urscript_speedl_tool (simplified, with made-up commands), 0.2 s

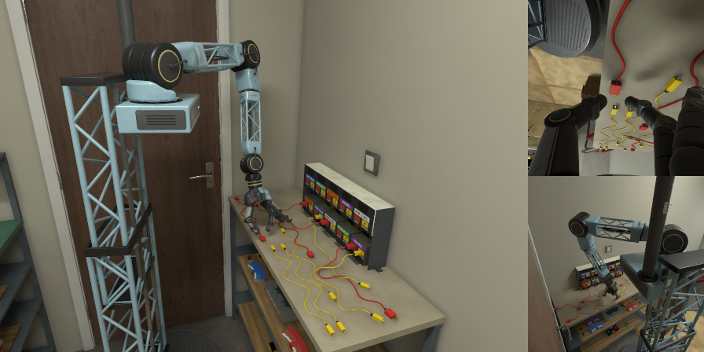R 4 681 1234, 18 93 -33, 88 0 48, 30, tips 0 -28 176, 30 119 162, 0 25 178, -30 122 159. Base. Camera 737, 1 34 94, 100 -2 0

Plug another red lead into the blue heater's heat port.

speedl(in_tool([0.021, -0.002, 0.050, 0.00, 0.00, 0.00]), a=5)
rq_move(205)
set_thumb([0.000, 0.000, 0.000])
set_index([0.000, 0.000, 0.000])
set_middle([0.000, 0.000, 0.000])
set_ring([0.000, 0.000, 0.000])
set_base([0.000, 0.000, 0.00])
